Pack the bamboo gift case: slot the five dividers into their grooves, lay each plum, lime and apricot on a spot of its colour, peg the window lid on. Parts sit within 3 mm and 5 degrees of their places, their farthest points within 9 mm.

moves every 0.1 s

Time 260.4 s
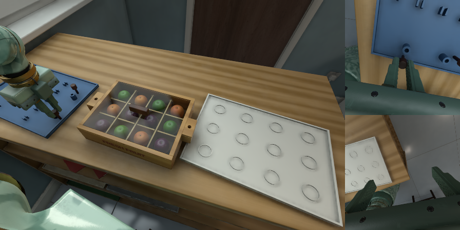C553 R633537282500600500590500456110e625510215 L413601328500600499535501594015e369536271 E526552

L500492500
L500482500
L500469499e499500497
L501458499e500499500
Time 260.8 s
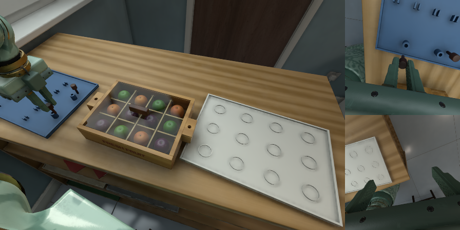C553 R633537282500600500590500456110e625510215 L413591328500600499535500594015e368535271 E526552

L505452498
L512454497
L528467495
L542481493
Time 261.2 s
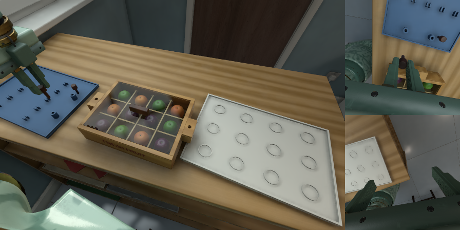C553 R633537282500600500590500456110e625510216 L422575326500600499535501594015e370533275 E526552

L549493492
L551499492
L551501492
L552501491
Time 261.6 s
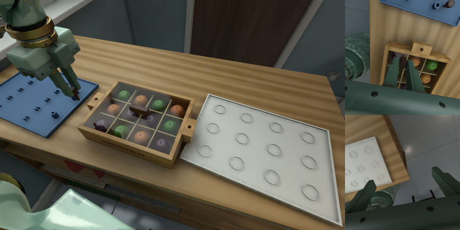C553 R633537282500600500590500456110e625510216 L443574323500600499535501594015e377535293 E526552

L552501491e532507547
L551501492e535505544
L551501491
L551502491
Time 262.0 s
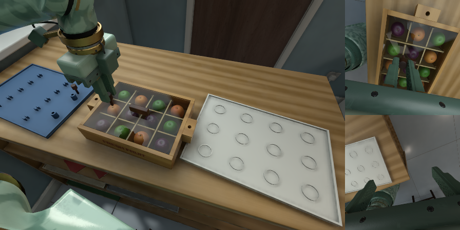C553 R633537282500600500590500456110e625510216 L466575319499600499535501594015e393538313 E526552

L550501492
L551500492
L551501491
L551501491
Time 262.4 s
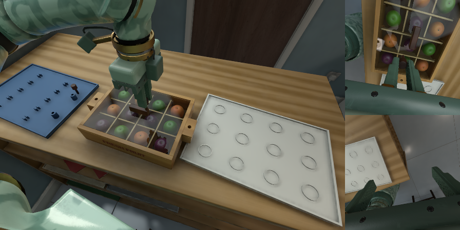C553 R633537282500600500590500456110e625510216 L488576315499600499535501594015e416537327 E526552

L551501492
L550503492e553503512
L545511492e548511507
L538519494e538517503
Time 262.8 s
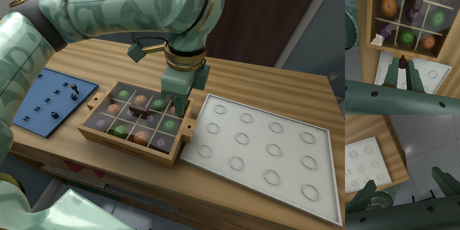C553 R633537282500600500590500456110e625510216 L508579311499600499535501594015e438538332 E526552

L524521497
L509519499
L501511500
hold
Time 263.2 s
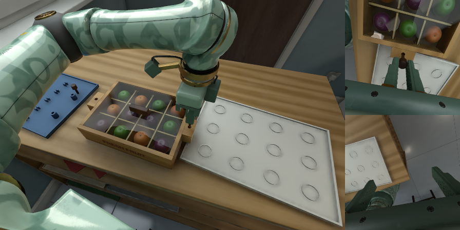C553 R633537282500600500590500456110e625510215 L513586310500600499535501594015e445544332 E526552

hold
hold
L500503500499500501500
L500506500498500501500
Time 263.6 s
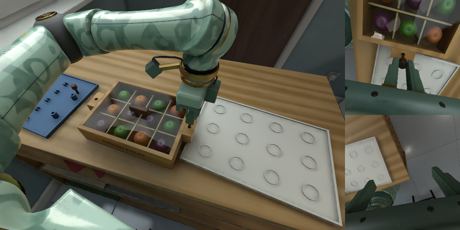C553 R633537282500600500590500456110e625510216 L513587310499600498535502594015e445544332 E526552

L500507500
L500506500
L500506499
L500507499
